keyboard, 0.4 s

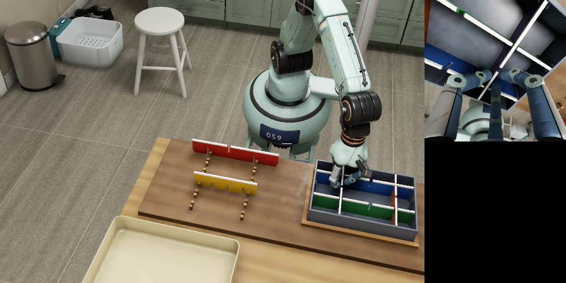R 356 1005 918, 0 100 1, -97 0 25, 18, tips 0 -15 147, 15 10 146, -14 9 146. Base. Camera 1085, 0 69 73, 100 -1 0

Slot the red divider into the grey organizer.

> a20 r36 w10 k1 q6 z2 thumb 0 1 0 index -2 -2 1 middle 2 -2 0
